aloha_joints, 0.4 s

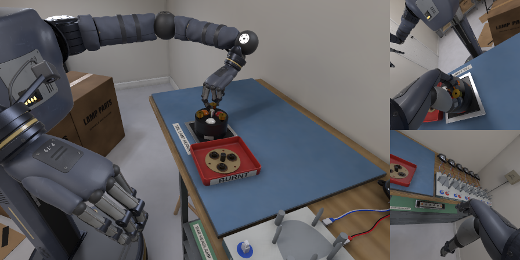R joints 68 70 -44 136 70 -95 58, 430 -262 208, 0 0 -100, 100 0 0, 96, tips 15 -12 123, 21 106 124, 4 106 125, -13 107 122, -28 104 102. L joints 91 40 -94 63 126 -102 -114, 540 262 105, 1 -2 -100, 75 66 0, 16, tips 16 -31 125, 25 -62 125, 6 -63 126, -10 -42 56, -22 -41 51. Torso joints 694. Base. Camera 595 -431 497, -14 79 -59, 98 18 1
[1.583, 0.707, -1.647, 1.108, 2.207, -1.778, -1.983, 0.17, 0.016, -0.031, 0.125, 0.025, -0.062, 0.125, 0.006, -0.063, 0.126, -0.010, -0.042, 0.056, -0.022, -0.041, 0.051, 1.188, 1.217, -0.776, 2.381, 1.217, -1.652, 1.014, 1.00, 0.015, -0.012, 0.123, 0.021, 0.106, 0.124, 0.004, 0.106, 0.125, -0.013, 0.107, 0.122, -0.028, 0.104, 0.102, 0.694, 0.000, 0.000, 0.000]

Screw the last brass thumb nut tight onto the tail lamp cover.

[1.667, 0.527, -1.814, 1.052, 2.042, -2.017, -2.641, 0.01, 0.016, -0.049, 0.119, 0.023, -0.054, 0.123, 0.006, -0.055, 0.122, -0.010, -0.043, 0.056, -0.021, -0.041, 0.052, 1.194, 1.214, -0.774, 2.379, 1.222, -1.658, 1.013, 1.00, 0.015, -0.012, 0.123, 0.021, 0.106, 0.124, 0.004, 0.106, 0.125, -0.013, 0.107, 0.122, -0.028, 0.104, 0.102, 0.692, 0.000, 0.000, -0.001]
